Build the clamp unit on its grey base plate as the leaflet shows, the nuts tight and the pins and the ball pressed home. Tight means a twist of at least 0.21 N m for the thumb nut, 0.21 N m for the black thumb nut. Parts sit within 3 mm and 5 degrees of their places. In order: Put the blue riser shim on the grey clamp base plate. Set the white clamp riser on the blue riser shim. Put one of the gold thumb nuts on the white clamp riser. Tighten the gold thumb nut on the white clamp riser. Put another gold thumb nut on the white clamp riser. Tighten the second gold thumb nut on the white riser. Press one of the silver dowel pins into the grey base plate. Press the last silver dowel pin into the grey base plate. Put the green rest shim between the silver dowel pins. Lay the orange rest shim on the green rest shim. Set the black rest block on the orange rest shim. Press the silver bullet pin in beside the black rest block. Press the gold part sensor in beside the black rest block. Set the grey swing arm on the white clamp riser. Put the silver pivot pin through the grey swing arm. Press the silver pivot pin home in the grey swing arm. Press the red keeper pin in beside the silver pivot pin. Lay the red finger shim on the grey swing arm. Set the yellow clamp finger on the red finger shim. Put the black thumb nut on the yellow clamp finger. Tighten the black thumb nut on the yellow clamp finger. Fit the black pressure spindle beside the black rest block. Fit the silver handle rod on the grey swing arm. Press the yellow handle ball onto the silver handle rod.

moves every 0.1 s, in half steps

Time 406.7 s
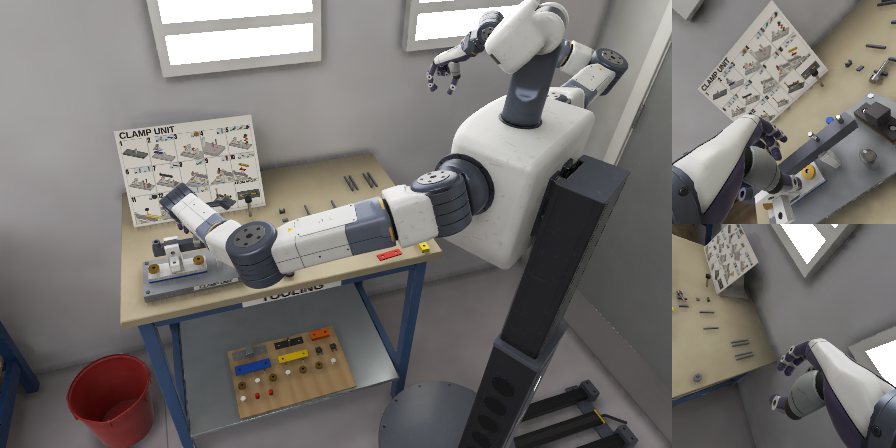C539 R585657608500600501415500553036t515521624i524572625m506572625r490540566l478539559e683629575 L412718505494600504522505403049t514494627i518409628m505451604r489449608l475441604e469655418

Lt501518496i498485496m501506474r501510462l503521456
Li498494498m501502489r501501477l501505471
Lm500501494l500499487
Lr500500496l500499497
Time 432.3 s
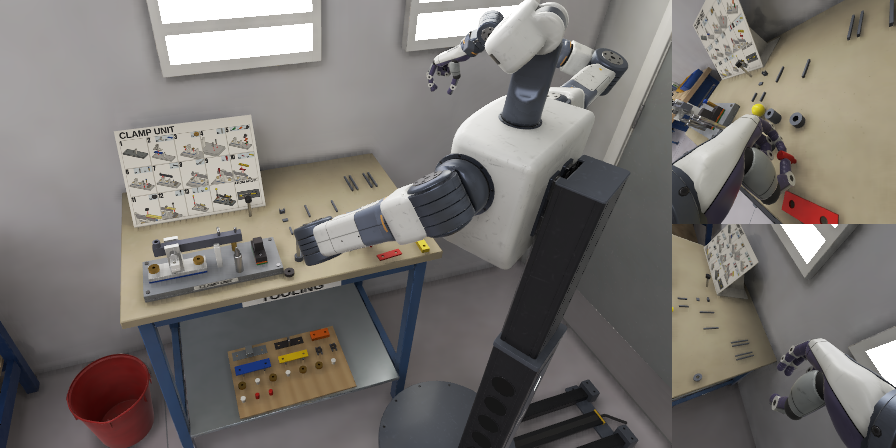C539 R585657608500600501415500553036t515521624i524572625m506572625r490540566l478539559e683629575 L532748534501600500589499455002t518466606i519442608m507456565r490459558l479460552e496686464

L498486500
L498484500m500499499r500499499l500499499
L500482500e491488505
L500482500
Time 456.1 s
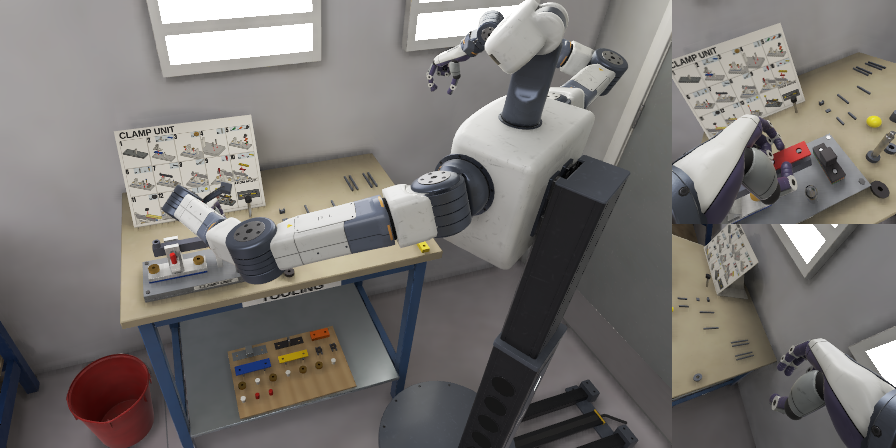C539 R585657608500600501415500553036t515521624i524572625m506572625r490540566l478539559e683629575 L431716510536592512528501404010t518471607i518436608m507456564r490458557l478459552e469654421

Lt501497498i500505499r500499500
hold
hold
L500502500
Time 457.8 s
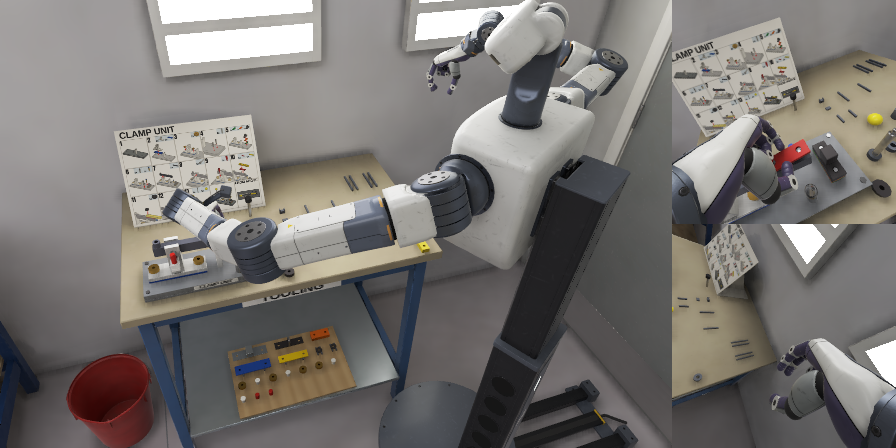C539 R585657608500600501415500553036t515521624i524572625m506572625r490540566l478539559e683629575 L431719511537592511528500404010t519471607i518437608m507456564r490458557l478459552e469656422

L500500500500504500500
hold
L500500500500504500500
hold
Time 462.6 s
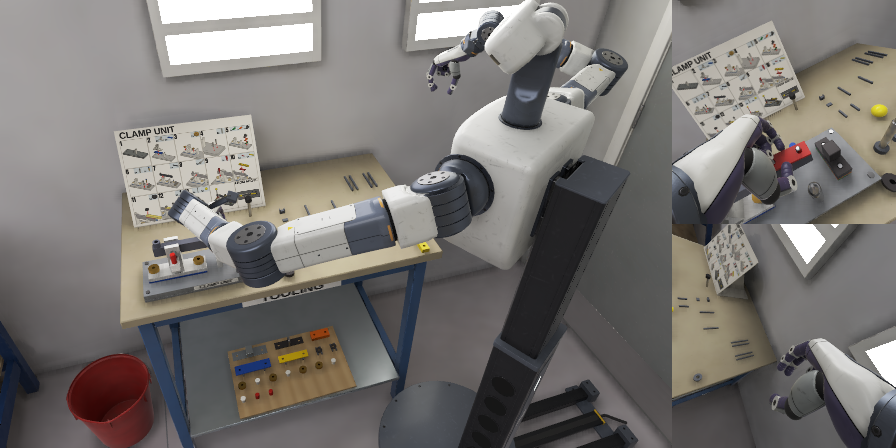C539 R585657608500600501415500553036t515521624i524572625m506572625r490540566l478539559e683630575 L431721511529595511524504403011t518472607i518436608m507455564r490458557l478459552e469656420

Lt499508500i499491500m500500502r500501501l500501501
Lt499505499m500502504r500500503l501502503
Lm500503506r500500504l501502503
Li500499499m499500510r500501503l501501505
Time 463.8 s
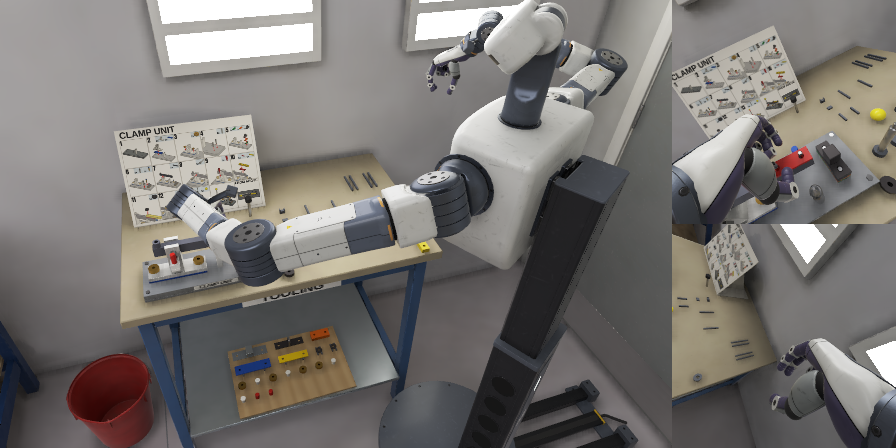C539 R585657608500600501415500553036t515521624i524572625m506572625r490540566l478539559e683630575 L430717511529595511524504403022t516478606i517428607m506455580r490459565l478461560e469654418

L500488500m500501495r500501501
Lm500500498
Lm500500499
L500500500
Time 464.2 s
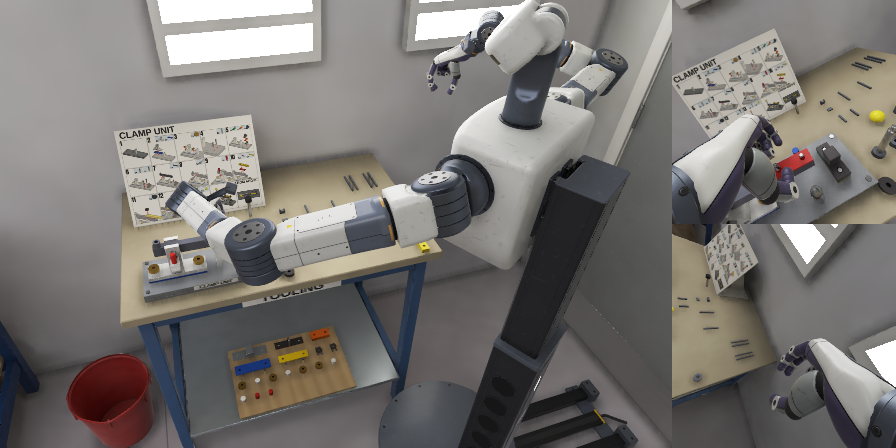C539 R585657608500600501415500553036t515521624i524572625m506572625r490540566l478539559e683630575 L430714511528595511524504403022t516478606i517428607m506456575r490460566l478461560e469653418

Lm500501499
hold
hold
Lt500500501i500500501
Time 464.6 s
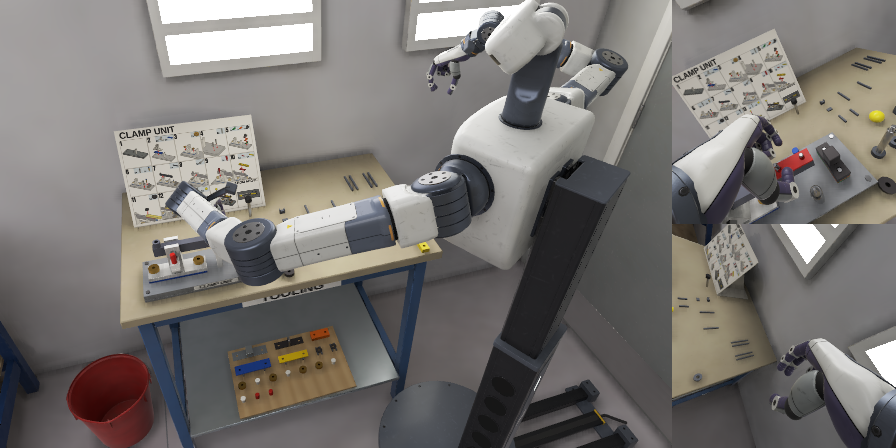C539 R585657608500600501415500553036t515521624i524572625m506572625r490540566l478539559e683630575 L431714511529595512524505403021t516478606i517428607m506457574r490460566l478461560e469653418

Lt501504507i500494509m500500508
Lt501514515i501482516m499492528
Lt501525516i503473515m499465546
Lt501528509i505475506m500443539
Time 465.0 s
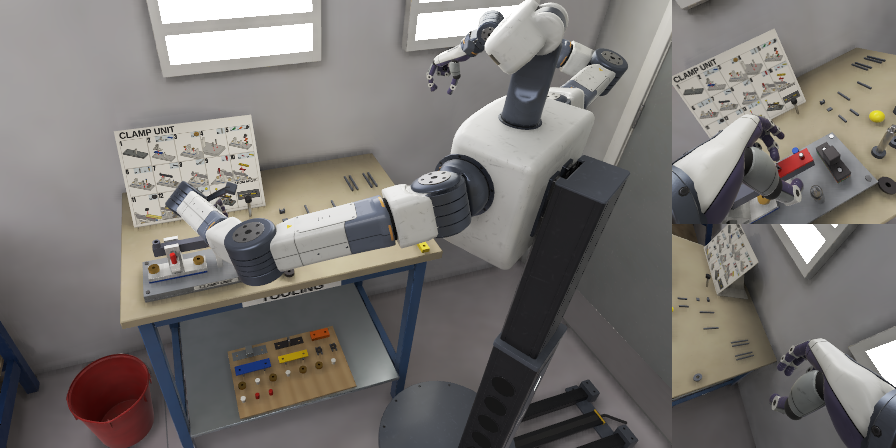C539 R585657608500600501415500553036t515521624i524572625m506572625r490540566l478539559e683630575 L430714511529595512524504403063t518498623i518402625m505437615r490460566l478461560e469653418

Lt498518502i506487500m501448520
Li504495499m501472503
Lt498503499m501489500
hold
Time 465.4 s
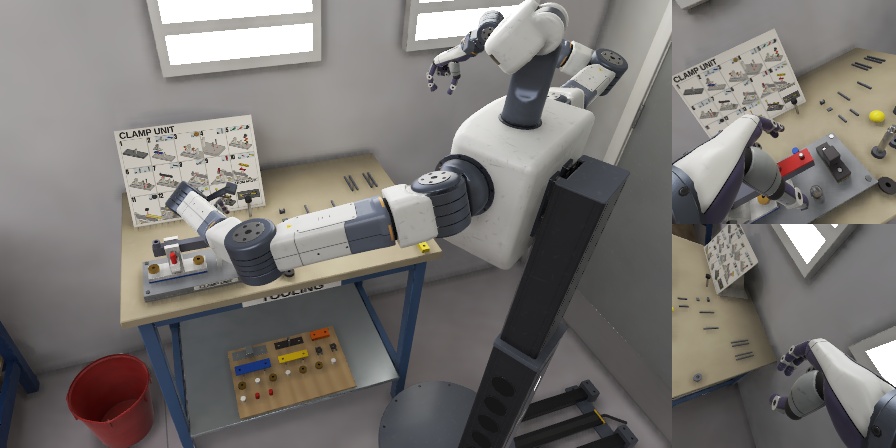C539 R585657608500600501415500553036t515521624i524572625m506572625r490540566l478539559e683630575 L430714511529595512524504403096t516511623i523394624m506395625r490460566l478461560e469653418

hold
L500486500t499493501i500505501m500505500
L506472501500502502500t500483501i500512501m500511500
L531460508504510504500t500484501i500514501m500512500
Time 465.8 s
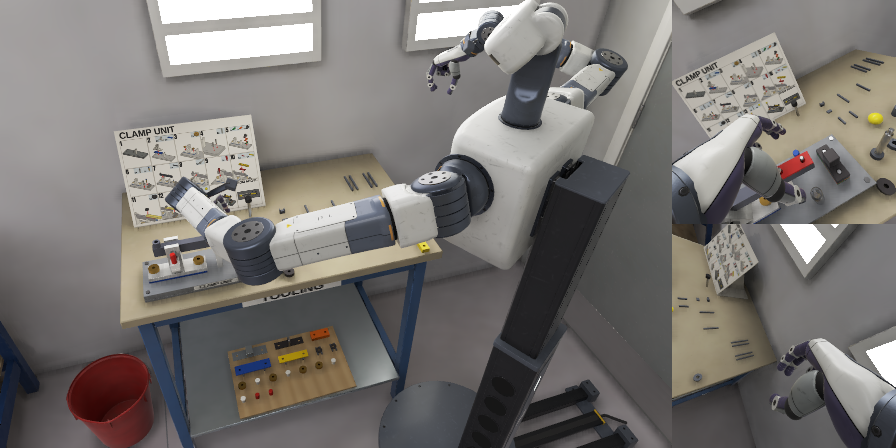C539 R585657608500600501415500553036t515521624i524572625m506572625r490540566l478539559e683630575 L431711511528595511523505403082t515500624i523403626m506402625r490460566l478461560e469652417

L565462515505518507500t500487500i500512500m500512500
L590478522505526509500t500486500i500511500m500512500e500488480
L606498526505532509500t500487500i500511500m500512500e501494488
L611514529505534509500t500493500i501511500m500512500
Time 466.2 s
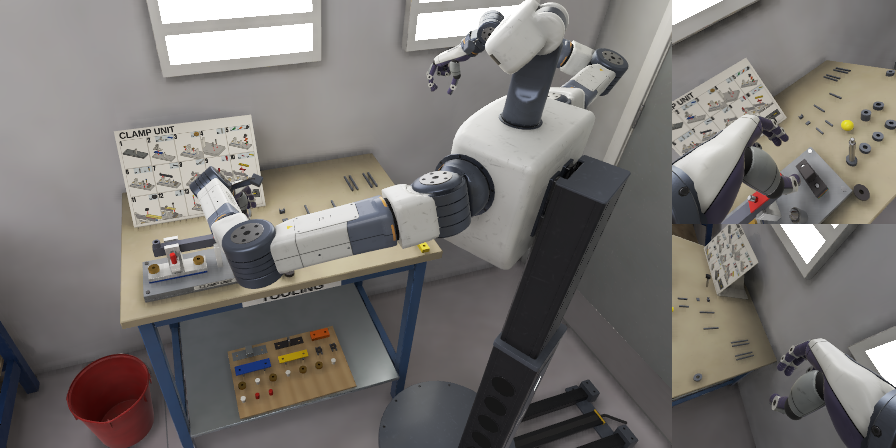C539 R585657608500600501415500553036t515521624i524572625m506572625r490540566l478539559e683629575 L450707515524597510504509401051t515484624i523418626m506418626r490460566l478461560e469649413

L611522529505534509500t500497500i501506500m500507500
L610524526505532509500t500498500i500505500m500505500
L610522526505534509500t500497500
L610522526505534507500t501486498i499508499m500507498r500500498l501500498e500514522
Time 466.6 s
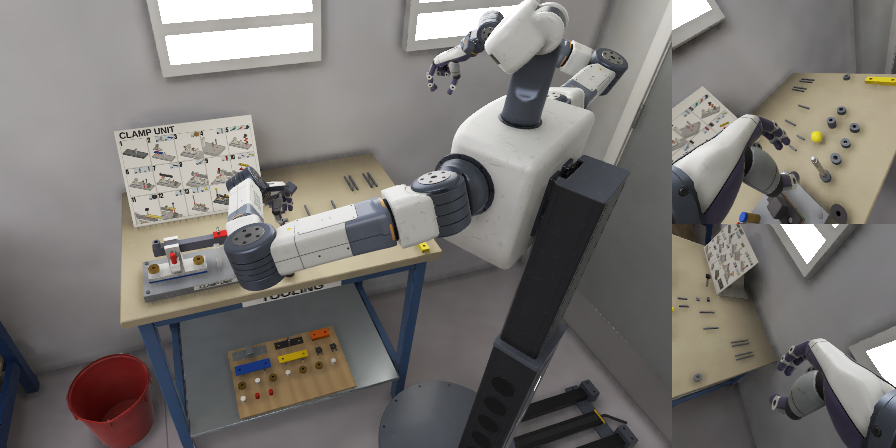C539 R585657608500600501415500553036t515521624i524572625m506572625r490540566l478539559e683629575 L472712521519598508479512403041t515481624i524425626m506424625r490460566l478461560e469653415

L608522526505532507500t500496499i500503499m500503499r500500499l501500500e499512530
L609524528503532508500t500503500i500499500m500500501r500500501e498510538
L608524528503534508500t499507501m500498501r500500501l500500501
L608524528503534508500
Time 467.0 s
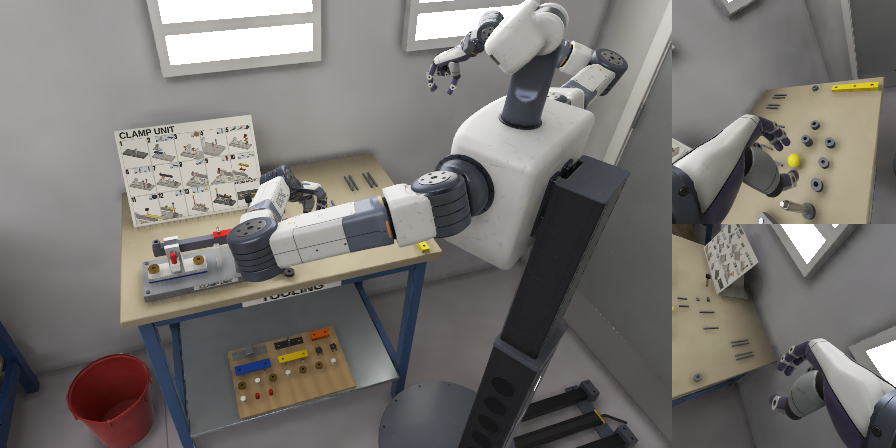C539 R585657608500600501415500553036t515521624i524572625m506572625r490540566l478539559e683630575 L494717527516599506456513411039t515480624i523426625m506426625r490460566l479461560e469655423

L610524526503534508500
L612522527503534508500
L612524527501534506500e508516569
L608522526501532506500
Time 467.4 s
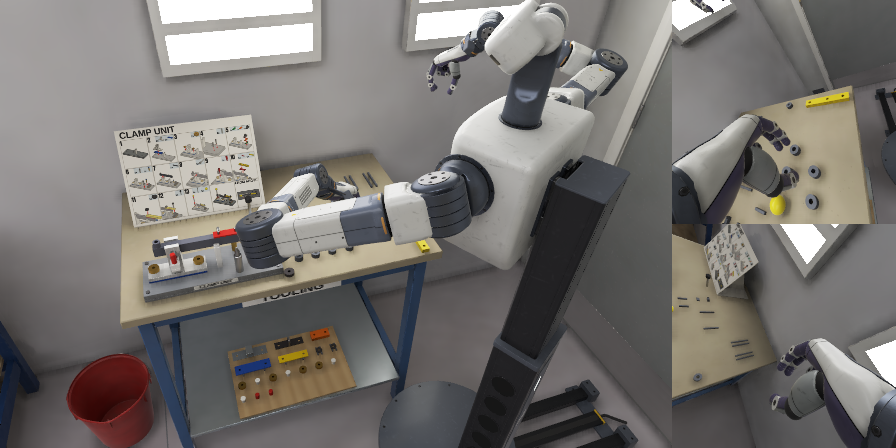C539 R585657608500600501415500553036t515521624i524572625m506572625r490540566l478539559e683630575 L517722532511599504436511424040t515480624i523425625m506426625r490460566l479461560e470659435

L608522526501532508500
L610524526501534508500
L610524526501534506500
L610524526499534506500e538516593
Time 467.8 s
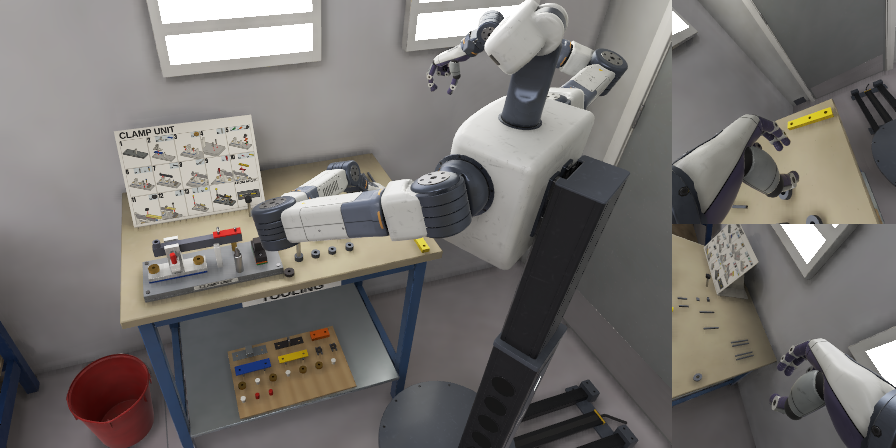C539 R585657608500600501415500553036t515521624i524572625m506572625r490540566l478539559e683630575 L539727538507600503419507442040t515480624i523425625m506426625r490460566l479461560e475664452

L608524528499534506500
L604528528499532508500
L602532526499530506500
L590538522499528506500
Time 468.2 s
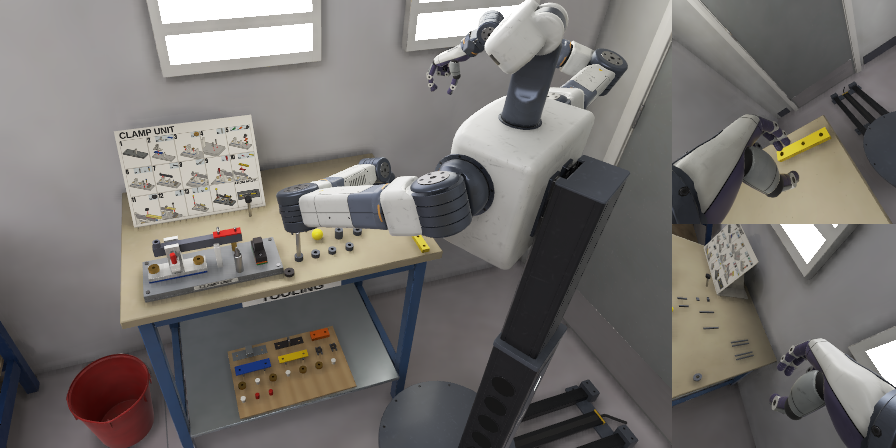C539 R585657608500600501415500553036t515521624i524572625m506572625r490540566l478539559e683630575 L560733543503600501408503461040t515480624i523425625m506426625r490460566l479461560e486668471

L577544517500524504500
L549548512500514502500
L525546507500508502500e530520518
L510536503e517514508
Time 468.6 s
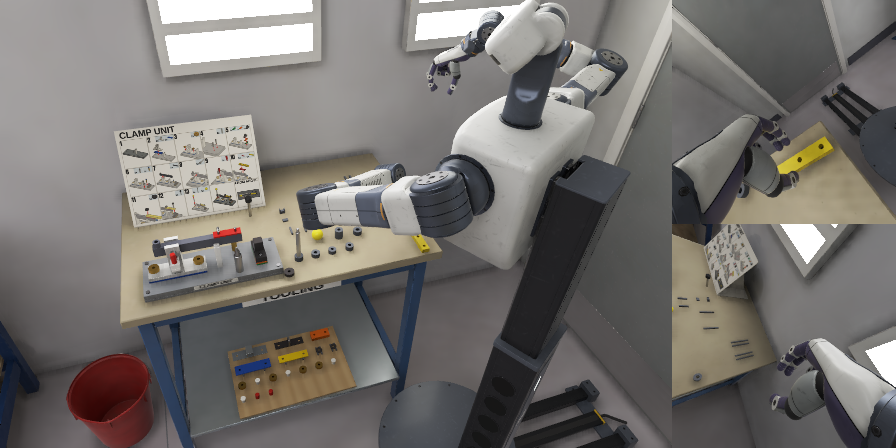C539 R585657608500600501415500553036t515521624i524572625m506572625r490540566l478539559e683630575 L569742545501600500404500471040t515480624i523425625m506426625r490460566l479461560e496673479

L502524500e508508501
hold
L500504500
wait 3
L500502500
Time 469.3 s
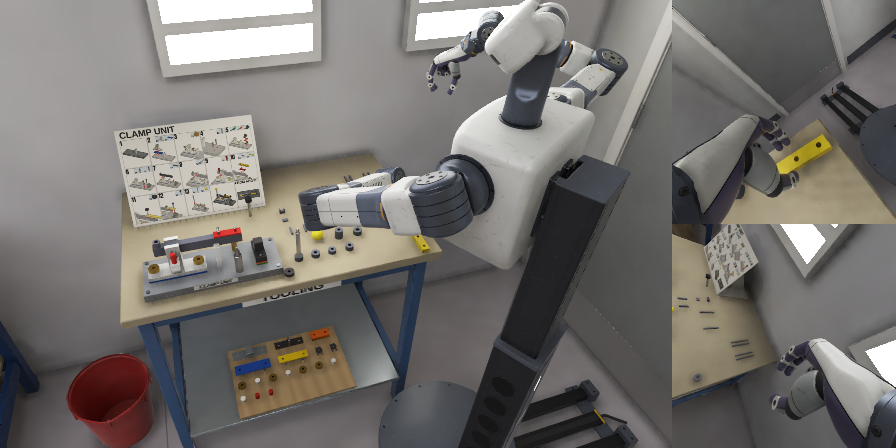C539 R585657608500600501415500553036t515521624i524572625m506572625r490540566l478539559e683630575 L569745545501600500404500471040t515480624i523425625m506426625r490460566l479461560e497674480

L500506500
L500510500
L500512500502498498500
L500512500
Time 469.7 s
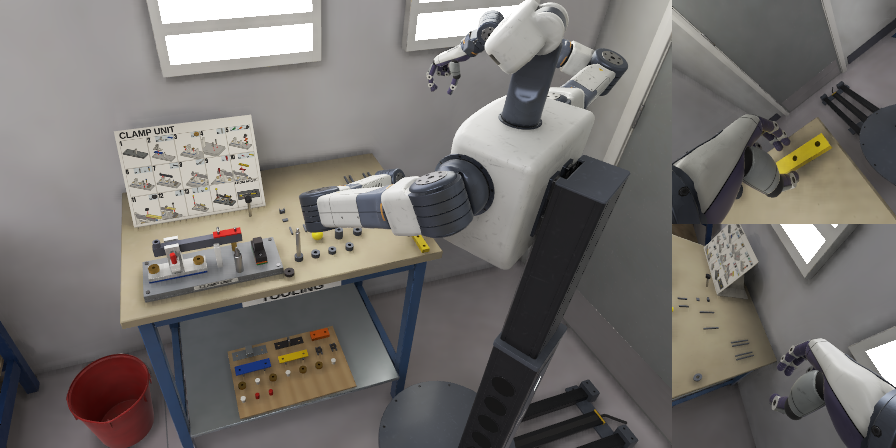C539 R585657608500600501415500553036t515521624i524572625m506572625r490540566l478539559e683630575 L569746545501600501404501470040t515480624i523425625m506426625r490460566l479461560e497675479

L500512500
L500512500
L500514500
L500512500
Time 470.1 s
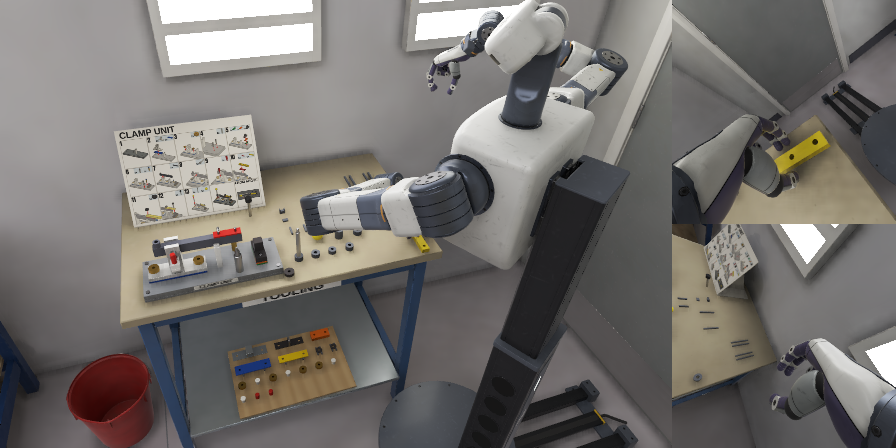C539 R585657608500600501415500553036t515521624i524572625m506572625r490540566l478539559e683630575 L569749545501600501405501470040t515480624i523425625m506426625r490460566l479461560e498677478

L500510500
L500510500
L500500500
hold
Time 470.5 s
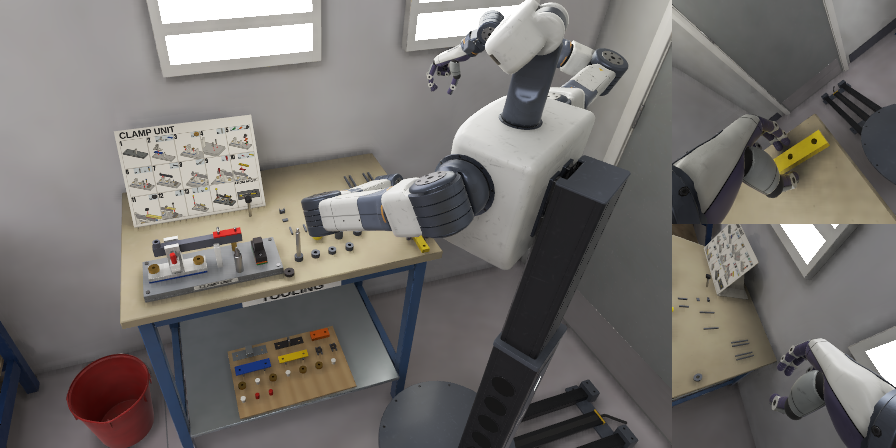C539 R585657608500600501415500553036t515521624i524572625m506572625r490540566l478539559e683629575 L569750545501600501405501470040t515481624i523425625m506426625r490460566l479461560e499677479

hold
hold
hold
hold
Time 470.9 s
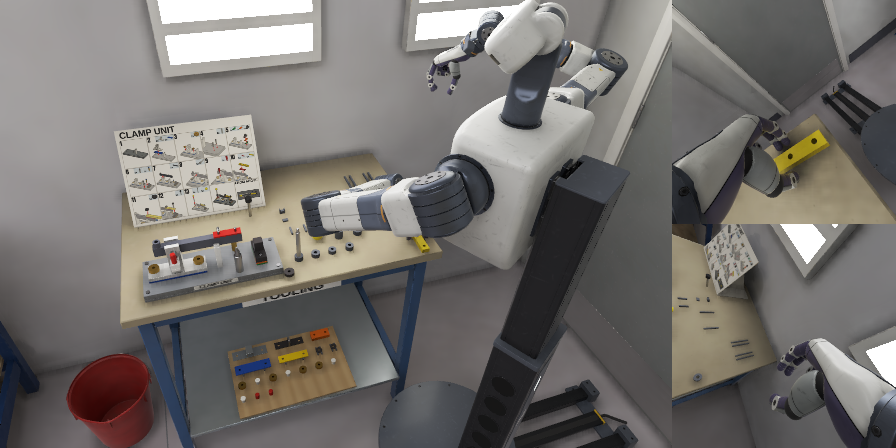C539 R585657608500600501415500553036t515521624i524572625m506572625r490540566l478539559e683630575 L569750545501600501405501470040t515481624i523425625m506426625r490460566l479461560e498678478

Lt500492500i500507500m500507500
Lt500487500i500512500m500512500
Li500512500m500512500
Lt500495499i500503499m500502499
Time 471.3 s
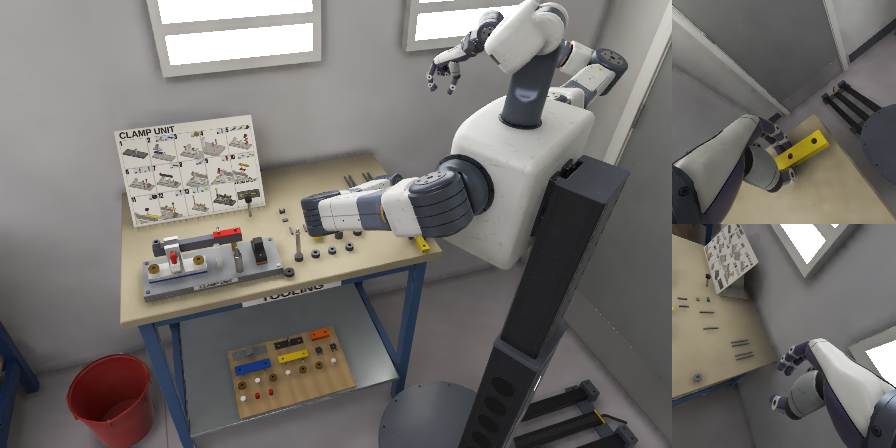C539 R585657608500600501415500553036t515521624i524572625m506572625r490540566l478539559e683630575 L569750545501600501405501470022t515473625i524436626m506436626r490460566l479461560e498677478

Lt502481494i499507497m500508496r500500498l500500498
Lt504467486i498514495m499514493r500500497
Lt505461481i497519493m499519491r500500497l501500497
L500496500r500500497
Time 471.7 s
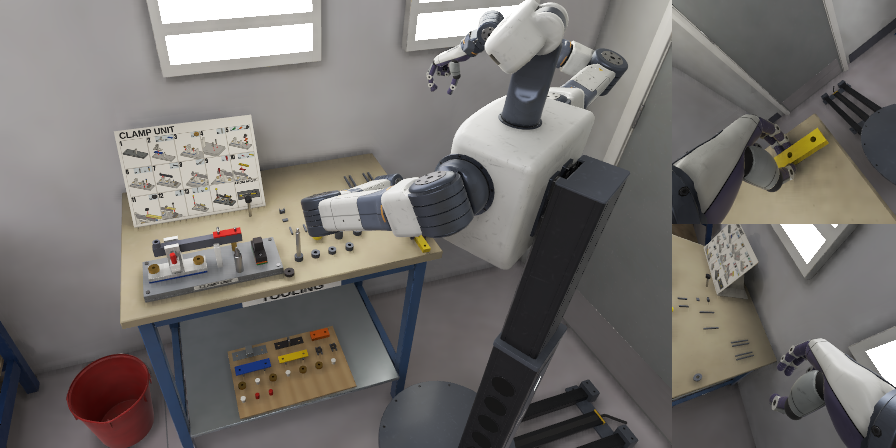C539 R585657608500600501415500553036t515521624i524572625m506572625r490540566l478539559e683630575 L569750545501600501405501470018t515469623i523436625m506436625r490460563l479461557e498678478

L500492500i497521492m499520491r500500497l501499497
L500486500r500500497
L500482500t504464482r500500497l500500498
L500478500t503465484i499520493m500518492r500499497l500500498
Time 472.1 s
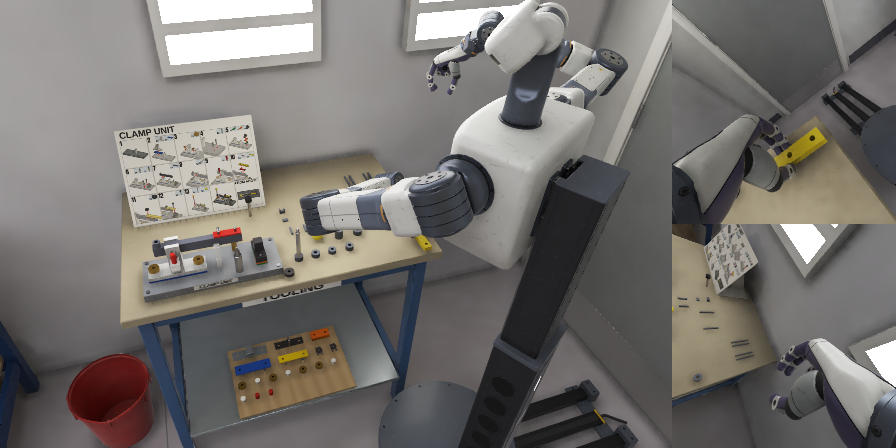C539 R585657608500600501415500553036t515521624i524572625m506572625r490540566l478539559e683630575 L570748545501600501405502470018t516469624i522436625m505437625r490460560l479460554e498676478

L500476500t503467485i499519493m500517492l500500498
L500480500t503468486i499518493m500516492r500499498l500499498
L498488500t502470487i498516494m500516493r500499498
Lt502472488m500515493l500499499
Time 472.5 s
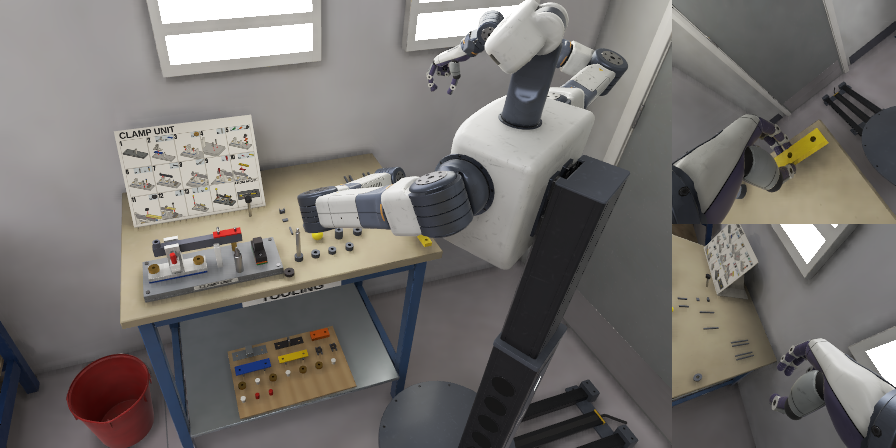C539 R585657608500600501415500553036t515521624i524572625m506572625r490540566l478539559e683630575 L569744545501600501405502470018t515469624i523436625m505437625r490459557l478459552e496675479

L500498500t502473489i498515495m500514494r499499499l500499499
Lr499498499
hold
hold
L500486500t501473490i498514495
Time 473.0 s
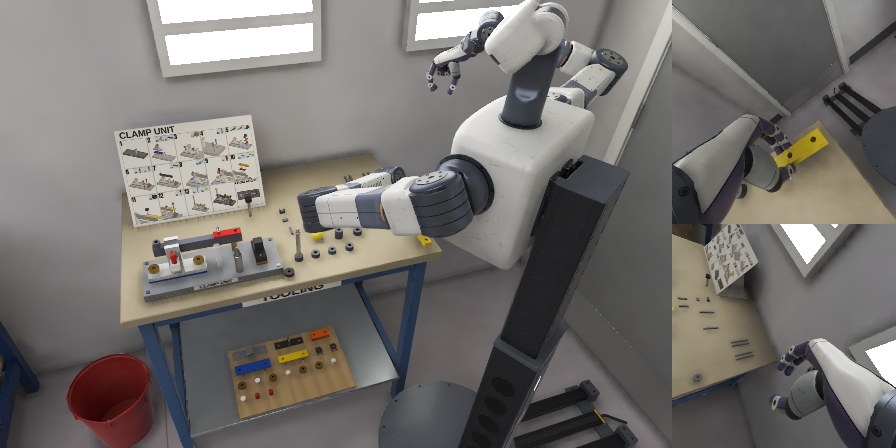C539 R585657608500600501415500553036t515521624i524572625m506572625r490540566l478539559e683630575 L569744545501600501405502470018t515469624i523436625m506437625r490457556l478458551e496675479

L500474500
L500460500
L500456500
L500462500
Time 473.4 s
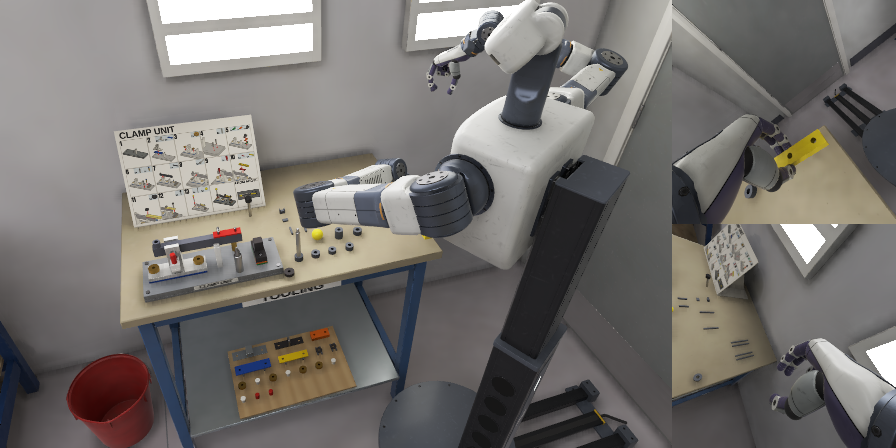C539 R585657608500600501415500553036t515521624i524572625m506572625r490540566l478539559e683630575 L569737545501600501405502470018t514470624i523437625m506437625r490457556l478458551e494671479

L500478500
L500490500t503472489
hold
hold
Lt503471488i499515495m500515493
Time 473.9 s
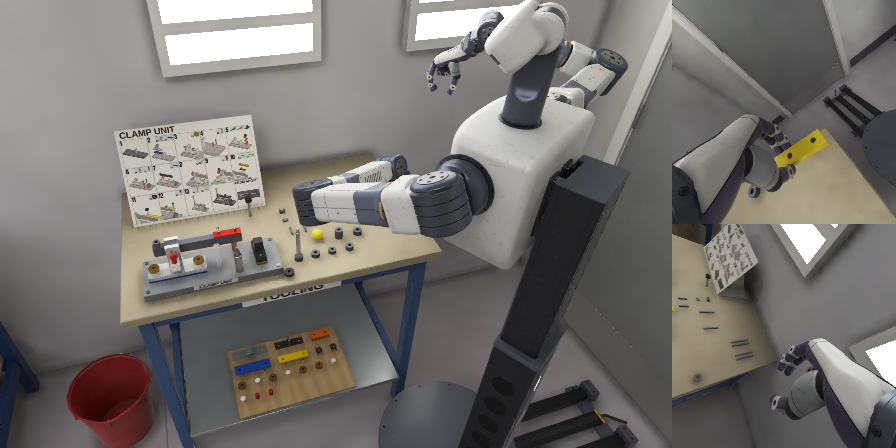C539 R585657608500600501415500553036t515521624i524572625m506572625r490540566l478539559e683630575 L569734545501600501405502470018t514470624i523436625m506437625r490457556l478458551e494670479

B503505497
B508515492
B514525486
B519534481
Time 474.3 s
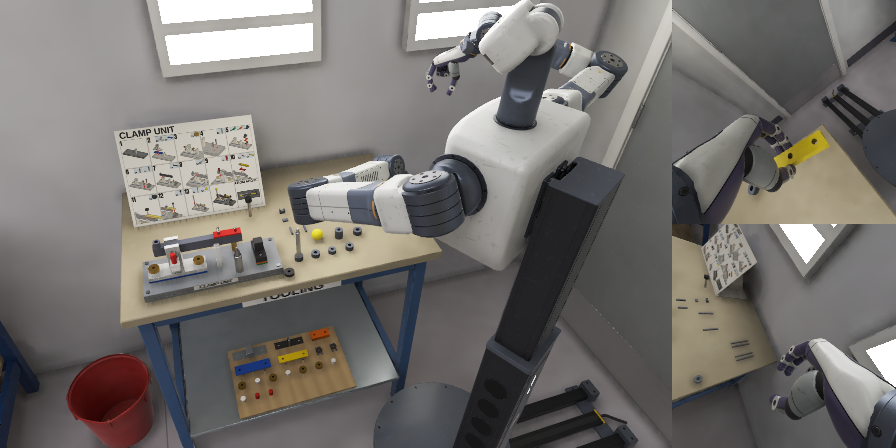C539 R584657607500600501417499555036t515521624i524572625m506572625r490540566l478539559e680629571 L566734544501600501404501472018t514470624i524437625m507437625r490457556l478458551e488670480

Lt503472489i497513496m499514494 B523543476
B526549473
B527554471
B527558469
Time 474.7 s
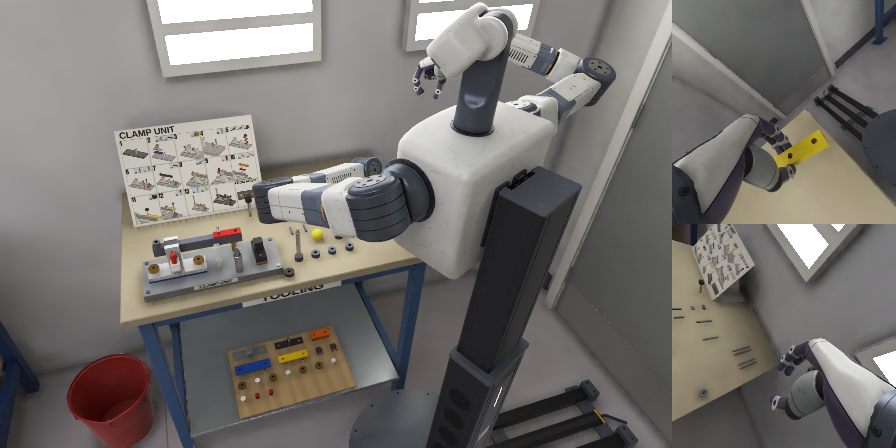C539 R573657601500600501420500561036t515521624i524572625m506572625r490540566l478539559e666629557 L552734540501600501402501479018t514470624i523437625m507436625r490457556l478458551e467670481

Lt503474490 B526558468
B524557469
B521554471
B518549475
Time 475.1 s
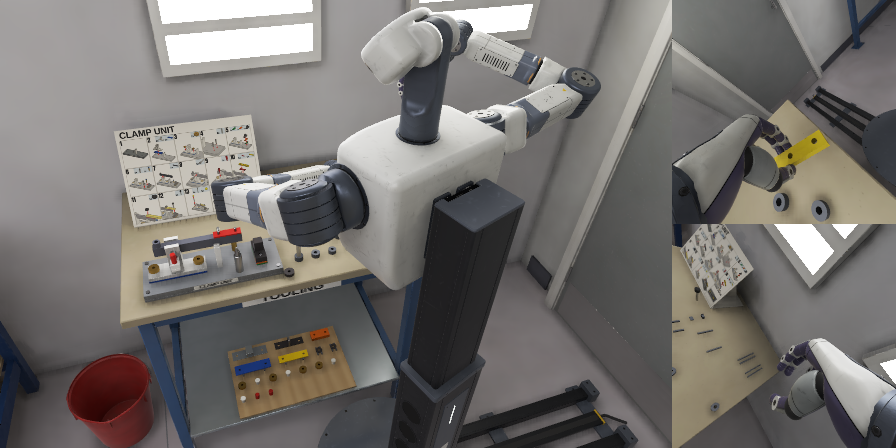C539 R559657590500600501427500569036t515521624i524572625m506572625r490540566l478539559e650629539 L532734532502600501401502489018t515470624i523437625m507437625r490457556l478458551e445670482

B514542478
B510534482
B507523488
B504512494
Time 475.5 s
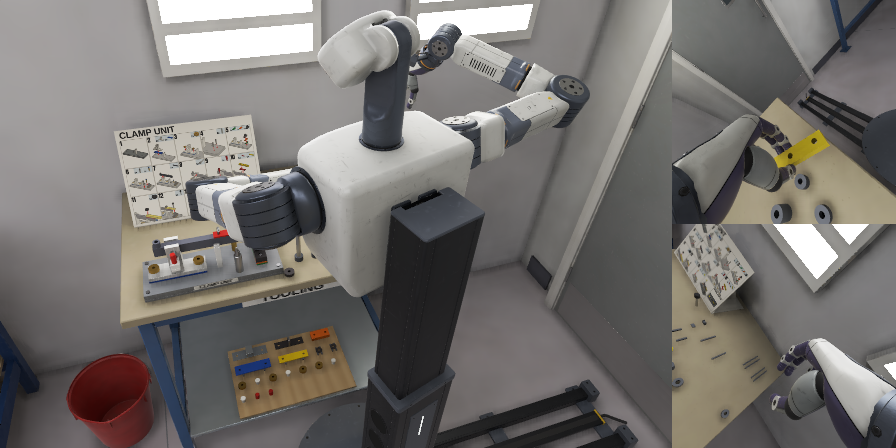C539 R553657585501600501431500572036t515521624i524572625m506572625r490540566l478539559e639630528 L522734528502600501400502495018t515470624i523437625m507437625r490457556l478458551e432670483

hold
hold
hold
hold
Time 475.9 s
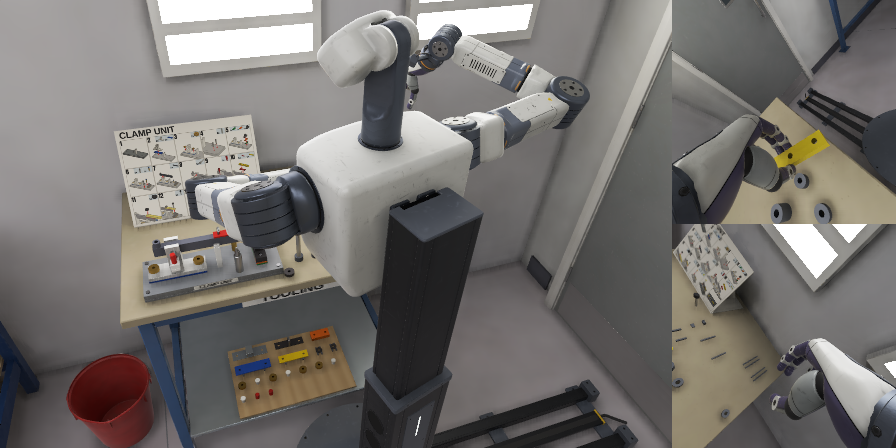C539 R553657585500600501432500573036t515521624i524572625m506572625r490540566l478539559e639630528 L522734528501600501400501495018t515470624i523437625m507437625r490457556l478458551e431670483

hold
hold
hold
hold
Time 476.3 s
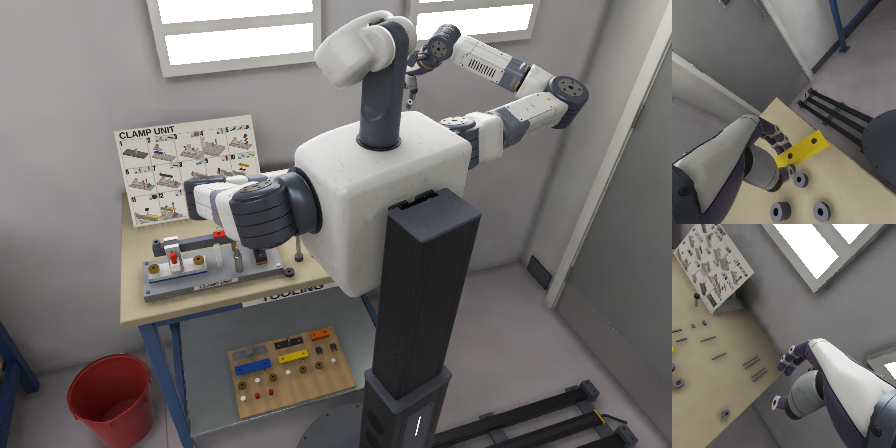C539 R552657584501600501432500573036t515521624i524572625m506572625r490540566l478539559e639630527 L521734527502600501400502495018t515470624i523437625m507437625r490457556l478458551e431670483

Li499512495m499513494
hold
hold
L496486500500502500500
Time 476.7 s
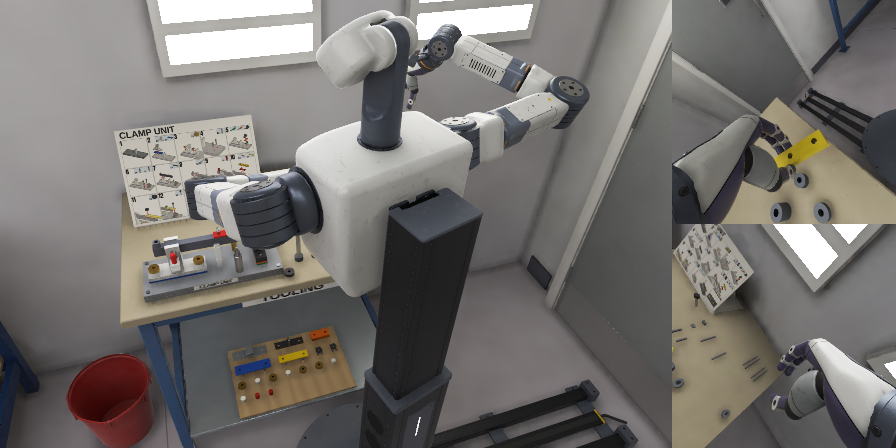C539 R552657584500600501432500573036t515521624i524572625m506572625r490540566l478539559e639630527 L521734527501600501400502495018t515470624i524437625m507436625r490457556l478458551e431670483

L490472499500504500500t504471489i498513496m499515494
L470454495500514500500
L449446490500524500500
L429446488500532500500
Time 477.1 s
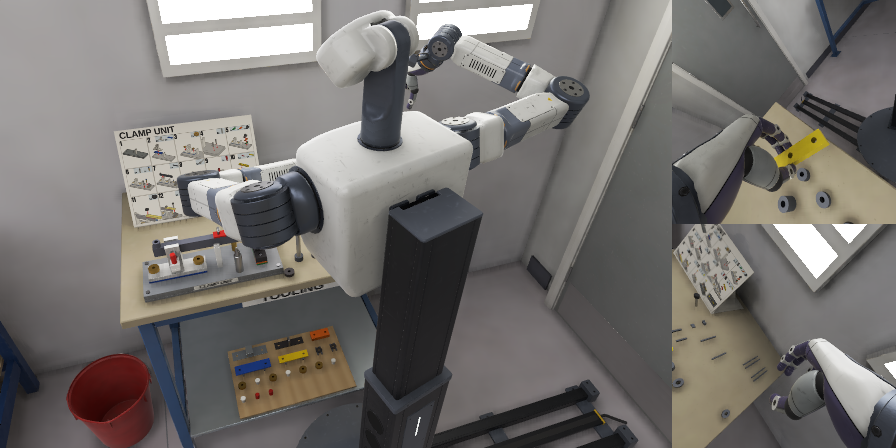C539 R553657584500600501432500573036t515521624i524572625m506572625r490540566l478539559e639630527 L516726527501600501400501504018t515469624i524436625m507436625r490457556l478458551e427666482

L421456485498536500500t503473489m498515493
L417466487498538502500
L417472487498540502500t503474490i498513496m499514494e469474486
L417476487498540502500e471474487
